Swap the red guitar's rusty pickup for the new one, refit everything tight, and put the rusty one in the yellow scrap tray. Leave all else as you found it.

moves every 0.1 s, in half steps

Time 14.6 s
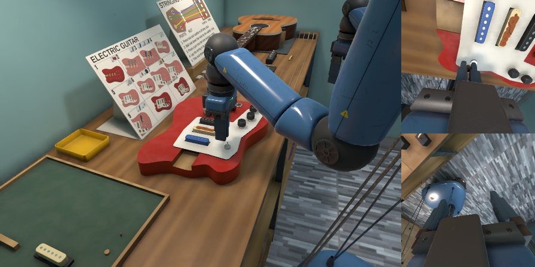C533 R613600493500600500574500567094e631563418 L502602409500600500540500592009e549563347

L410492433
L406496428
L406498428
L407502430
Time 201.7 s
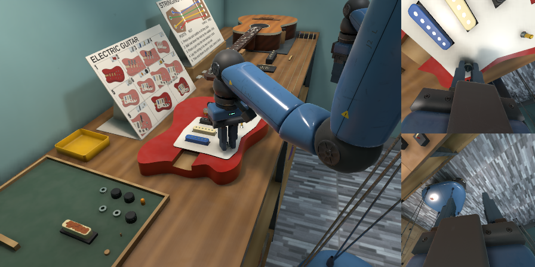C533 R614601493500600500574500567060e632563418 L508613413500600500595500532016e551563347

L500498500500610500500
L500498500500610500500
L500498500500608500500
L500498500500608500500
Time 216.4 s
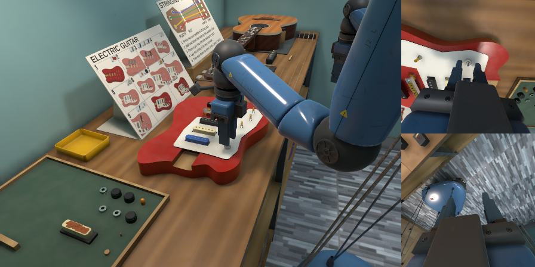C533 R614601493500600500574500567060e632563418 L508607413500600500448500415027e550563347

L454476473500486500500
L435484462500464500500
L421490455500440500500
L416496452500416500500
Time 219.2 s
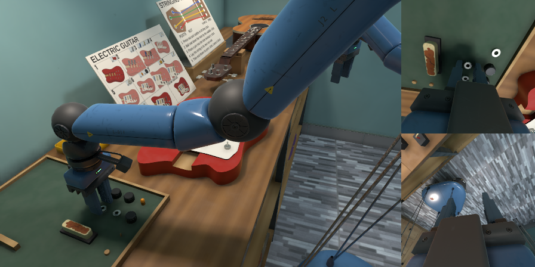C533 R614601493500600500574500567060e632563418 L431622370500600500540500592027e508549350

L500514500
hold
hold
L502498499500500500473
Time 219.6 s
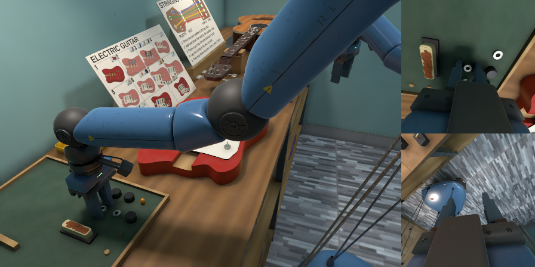C533 R614601493500600500574500567060e632563418 L431624370500600500540500592027e507548350

hold
hold
L500500500
hold
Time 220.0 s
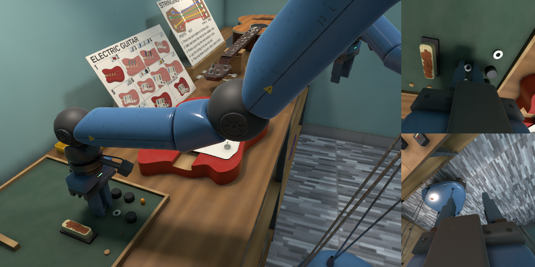C533 R614601493500600500574500567060e632563418 L432624369500600500540500592017e507549350

hold
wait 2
L500488500
L500472500
L506448504500496500500
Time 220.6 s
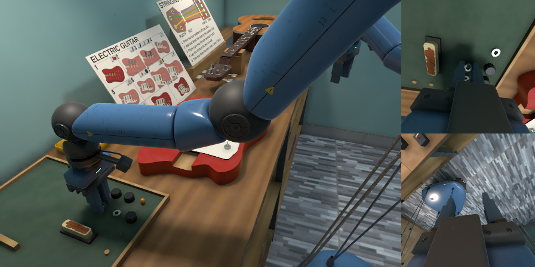C533 R614601493500600500574500567060e632563418 L432619370500600500539500592017e508549350

L513426510500490500500
L535414527500476500500
L559412545499462498500
L579432561499446498500
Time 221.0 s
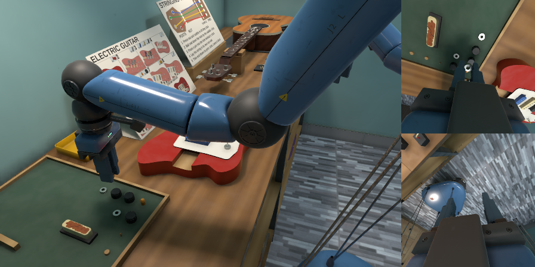C533 R614601493500600500574500567060e632563418 L441601377499600500517500598017e515553351

L592458572499436498500
L601480577501432497500
L602494579501430497500
L604500579501428497500
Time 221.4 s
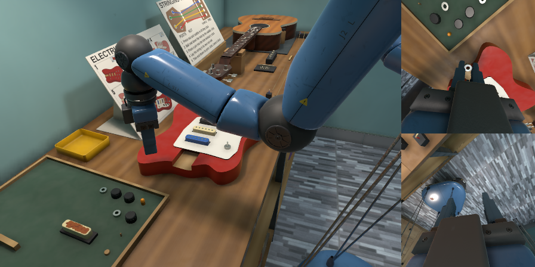C533 R614601493500600500574500567060e632563418 L463597394500600500466500594017e528558354

L604500580502428499500
L604500580500428500500
L602502581499430498500
L602502581501430497500
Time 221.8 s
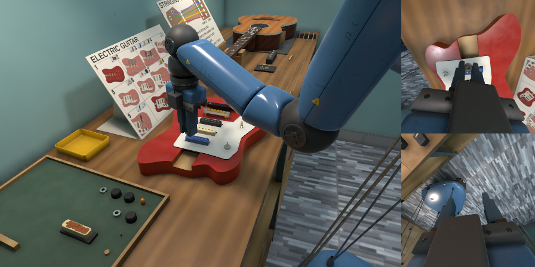C533 R614601493500600500574500567060e632563418 L485597412500600499423500563017e538560356

L604500580502428499500
L604500580502428499500
L602500579502430499500
L598502576502436499500
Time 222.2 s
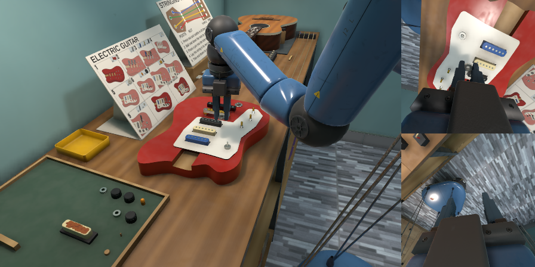C533 R614601493500600500574500567060e632563418 L508597429499600500401499515017e544560360

L592504572501444497500
L570512554501460497500
L542516535500476500500
L519512516500488500500
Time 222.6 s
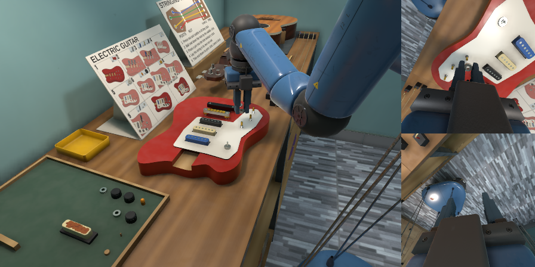C533 R614601493500600500574500567060e632563418 L520599439500600499401500490017e546559366

hold
hold
hold
L500520500
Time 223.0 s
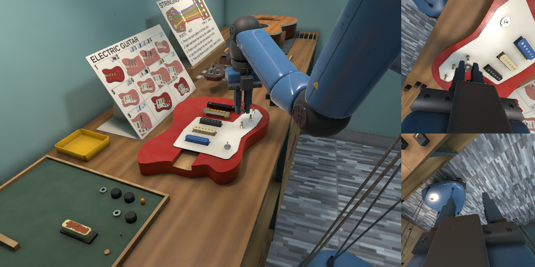C533 R614601493500600500574500567060e632563418 L521600439500600500401500488017e547559366

L500538500
L500538500
L500530500
L500524500
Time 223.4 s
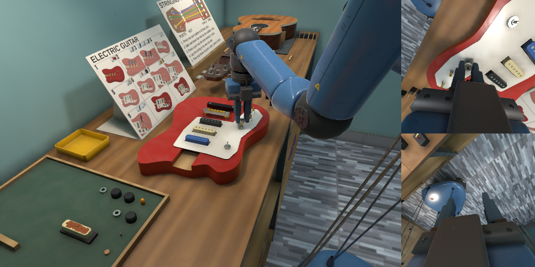C533 R614601493500600500574500567060e632563418 L521608439500600499401500488017e547559365

L500522500
L500520500
L500518500
L500510500
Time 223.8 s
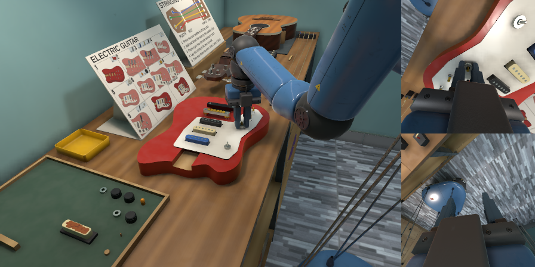C533 R614601493500600500574500567060e632563418 L521612439500600500401500488017e547559364

hold
hold
L500502500500546500500
L500504500500592500500
L500504500500608500500
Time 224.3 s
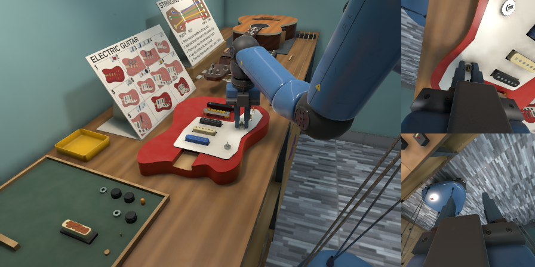C533 R614601493500600500574500567060e632563418 L521612439500600500403500522017e547559364

L500504500500610500500
L500504500500610500500
L498502501500610500500
L498502501500610500500
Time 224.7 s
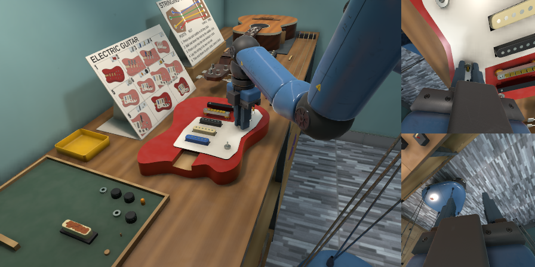C533 R614601493500600500574500567060e632563418 L521612439500600500451500587017e547559364

L498502501500610500500
L498502501500610500500
L498502501500610500500
L498502501500610500500
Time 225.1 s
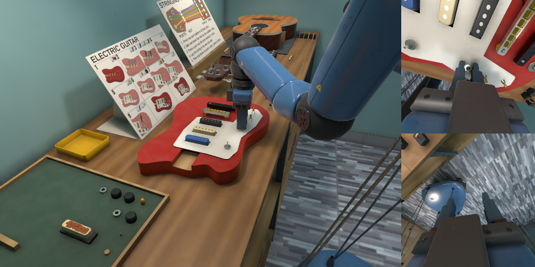C533 R614600493500600500574500567060e632563418 L521612439500600500532500595017e547559364

L499502503500610500500
L499502503500610500500
L499502503500610500500
L499502503502610499500
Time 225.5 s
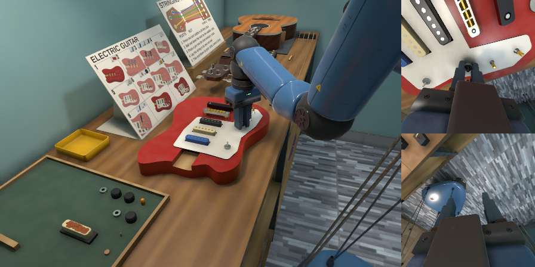C533 R614600493500600500574500567060e632563418 L521612439500600500587500550017e547559364

L499502503502612499500
L499502503500612500500
L499502503500610500500
L499502503502610499500
